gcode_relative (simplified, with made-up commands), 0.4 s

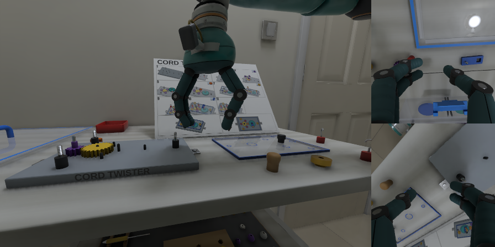R 413 -103 74, 1 0 -100, 61 79 1, 57, tips 0 -38 145, 12 36 147, -12 36 147. L 354 494 78, -1 -1 -100, -11 -99 1, 35, tips 0 26 146, 12 -26 147, -12 -25 147. Base. Head -11 9. Camera 178 -18 107, 97 -19 -16, -19 -98 0

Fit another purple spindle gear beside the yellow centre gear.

T1 G91 G1 X0.0 Y0.0 Z0.0 A0.0 B0.0 C0.0 S57.6
T2 G91 G1 X-16.7 Y69.2 Z-14.0 A-0.3 B-0.2 C-21.7 S34.7
